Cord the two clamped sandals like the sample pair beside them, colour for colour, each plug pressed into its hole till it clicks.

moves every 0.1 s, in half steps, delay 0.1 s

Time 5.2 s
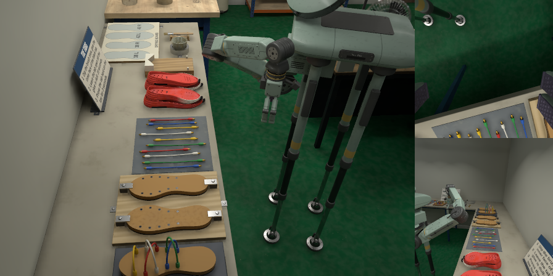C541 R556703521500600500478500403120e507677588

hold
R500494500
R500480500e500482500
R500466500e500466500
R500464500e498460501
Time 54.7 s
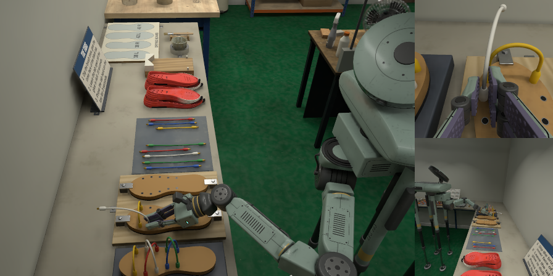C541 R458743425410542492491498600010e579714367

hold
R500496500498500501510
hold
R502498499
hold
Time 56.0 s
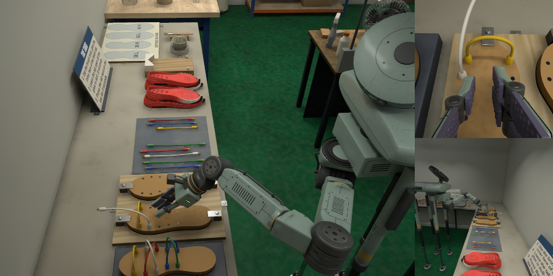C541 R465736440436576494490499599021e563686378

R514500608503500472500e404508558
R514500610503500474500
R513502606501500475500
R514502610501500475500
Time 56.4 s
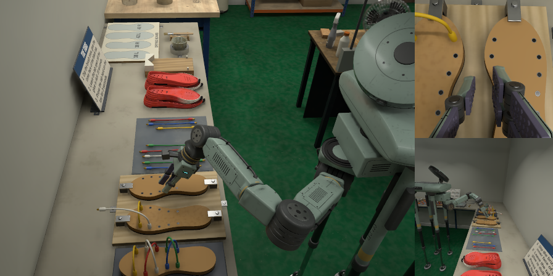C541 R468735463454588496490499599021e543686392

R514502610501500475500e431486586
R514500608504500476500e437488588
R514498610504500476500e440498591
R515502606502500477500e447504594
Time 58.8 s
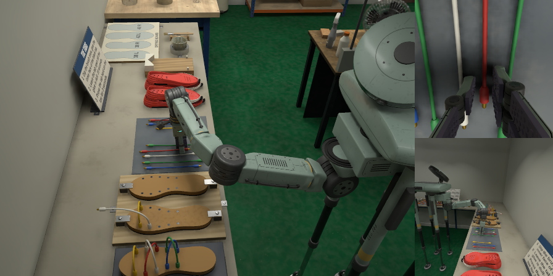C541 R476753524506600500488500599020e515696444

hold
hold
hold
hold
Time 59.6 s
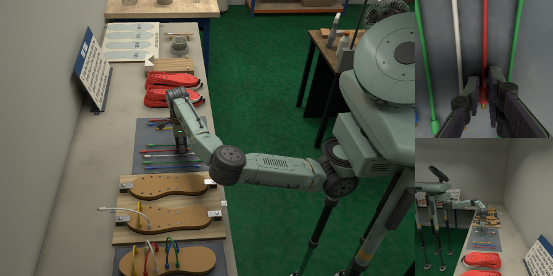C541 R476753524506600501488500599010e515696444

R500458500499500519500
R498442499495500535500e519442484
R495432497492498554500e521444478
R495432491492498567500e517466470
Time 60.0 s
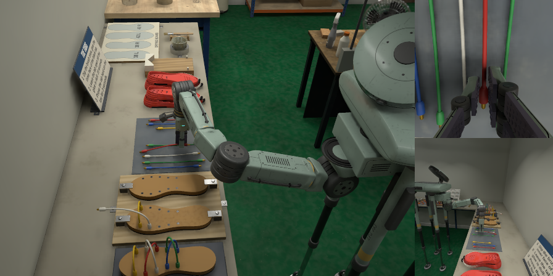C541 R475743524486599498488500599010e518686440

R491440467491496571500e513484459
R486452442489494572500e515492448
R483462416489492572500e525482435
R484472397489490565500e527494424
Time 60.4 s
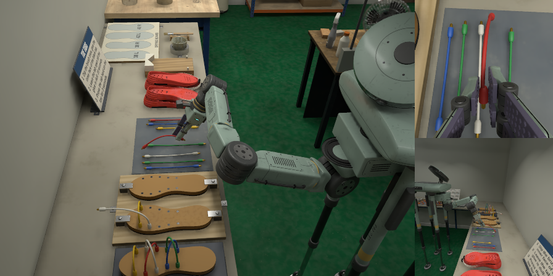C541 R473731515438578490485500599010e522682429

R485480386491492550500e528512415
R486490383493494535500e538510406
R488496383497496519500e553502406
R489498385498496509500e564502401
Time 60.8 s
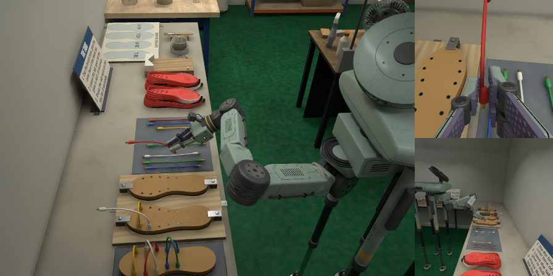C541 R470727490416552483480499598010e531684408

R488500381499496504500e572508401
R489500380499498504500e580512407
R489500380500498506500e587514411
R489500385500498506500e590516421
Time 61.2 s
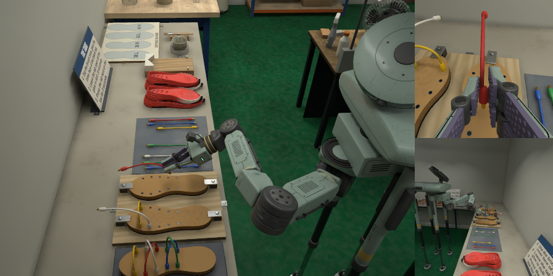C541 R468727464414548481478499598010e549686388

R488500381500496506500e594518428
R489502385500498506500
R489512393500498506500
R484524407499498504500
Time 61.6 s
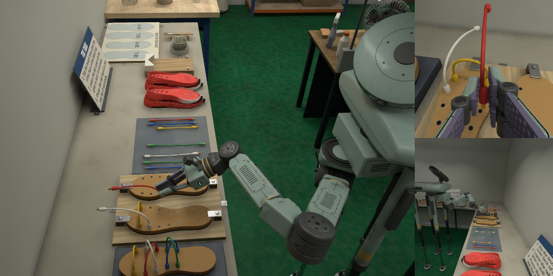C541 R465727439412544480476498597010e569691374

R484540434
R486550458
R492540479
R498524494
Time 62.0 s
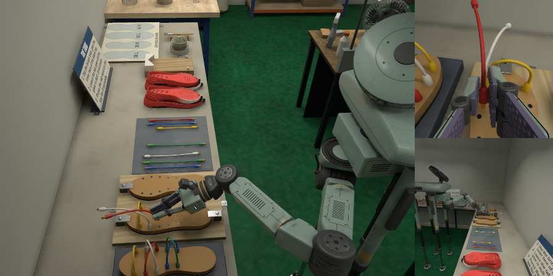C541 R462736426412542479476498597010e574698370

R502512499
hold
hold
hold
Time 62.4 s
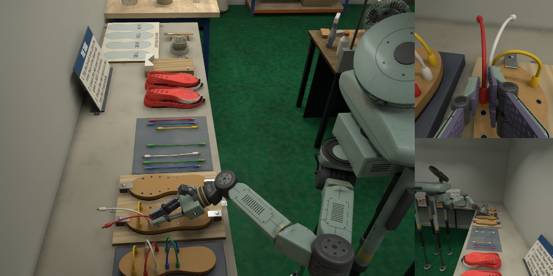C541 R463738426412542479476498597010e574699370

hold
hold
hold
hold
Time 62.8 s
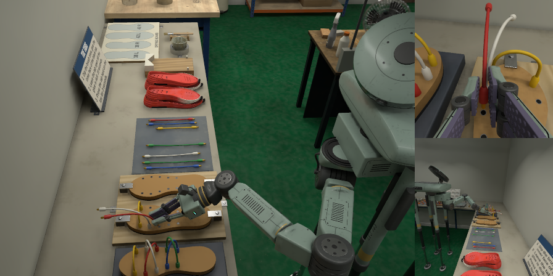C541 R463738426412543479476498597010e574699370

hold
hold
hold
hold
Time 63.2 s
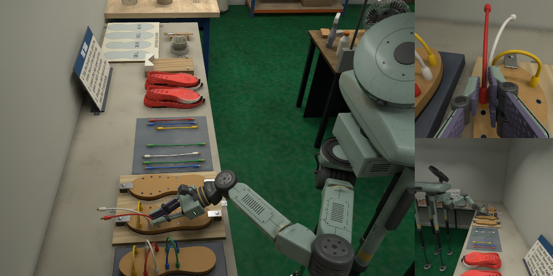C541 R463738426412543479476498597010e574699370

hold
hold
R502504499
R502508501
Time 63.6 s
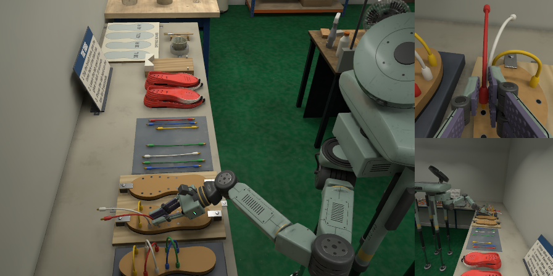C541 R463738426412542479476498597010e574699370

R502510501
R500510500
R500508500
R502506499
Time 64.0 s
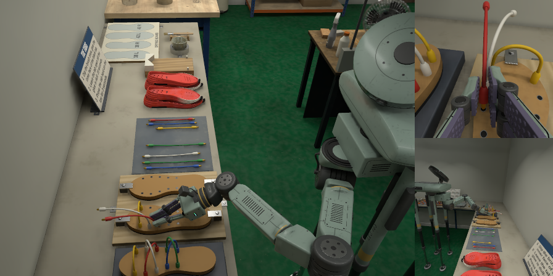C541 R463740426412543479476498597010e574701370

R508504500
R513504503
R515504502
R515504502
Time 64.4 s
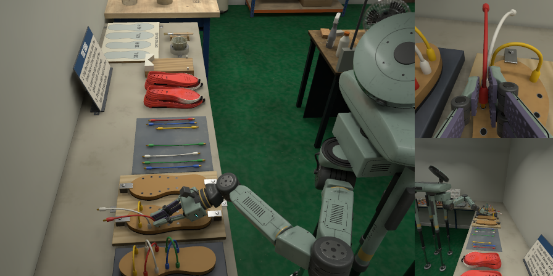C541 R464740426411541479476497597010e574701369

hold
R504506499499500498500
hold
hold
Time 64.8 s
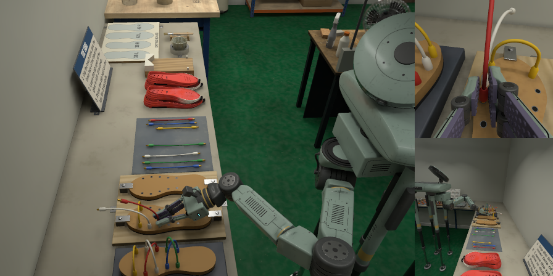C541 R465741427411541479476498597010e575701369

hold
hold
hold
hold
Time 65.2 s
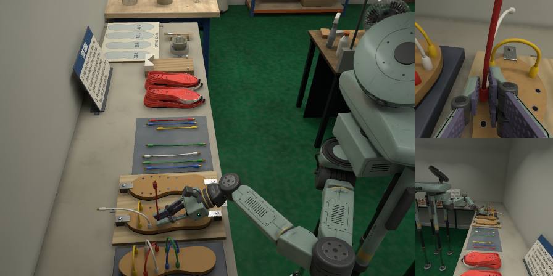C541 R465741427411541479476498597010e575701369

hold
hold
hold
hold
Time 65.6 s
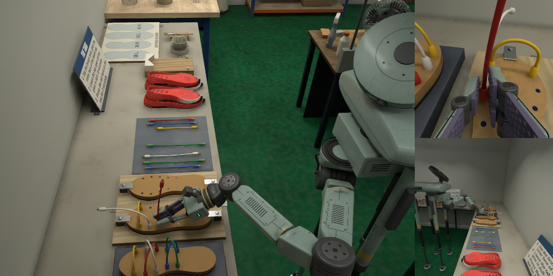C541 R465741427411541479476498597010e575701369

hold
hold
hold
hold
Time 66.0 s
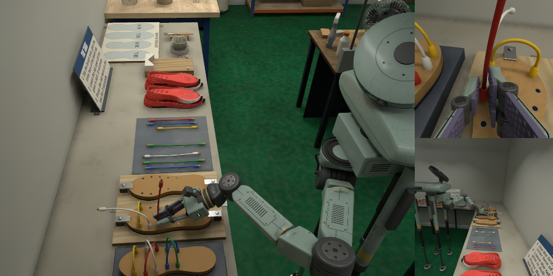C541 R465741427411541479476498597010e575701369

R499508498
R499512498
R499516498
R499520498
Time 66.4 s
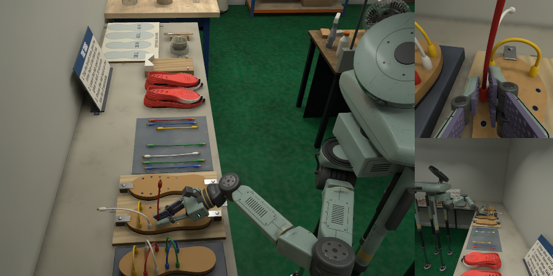C541 R465741427411541479476498597010e575702369

R499522498
R499522496
R499518496
hold
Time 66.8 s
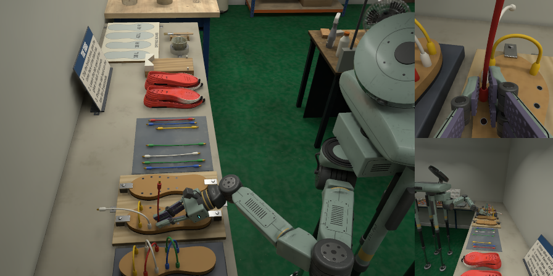C541 R465742427411540479476498597010e575703369

R499510498
R499504498
R499500498
R499498498
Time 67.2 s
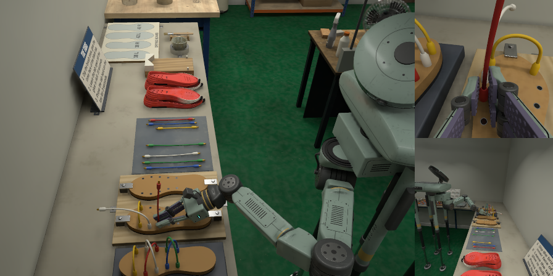C541 R465742427411542479476498597010e575702369

hold
hold
hold
hold
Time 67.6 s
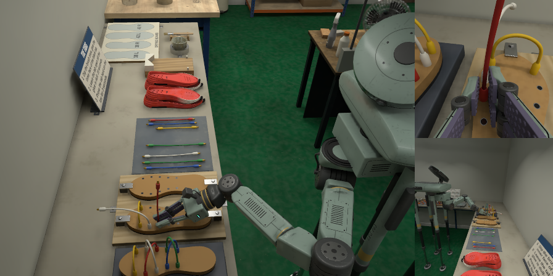C541 R465742427412542479476498597010e575702369

hold
hold
hold
hold
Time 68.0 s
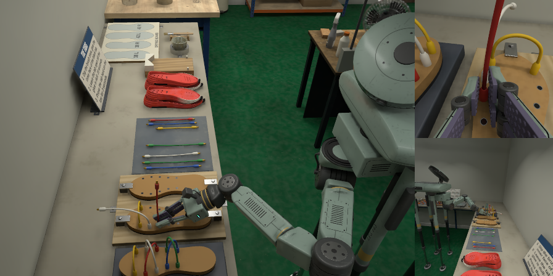C541 R465742427412542479476498597010e575702369

hold
hold
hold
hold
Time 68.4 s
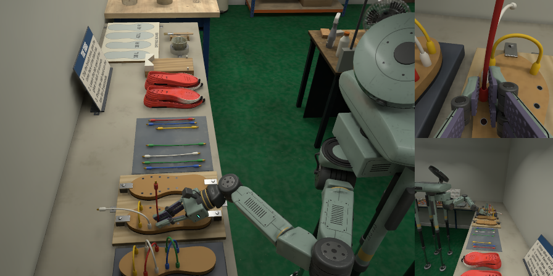C541 R465742427412542479476498597010e575702369

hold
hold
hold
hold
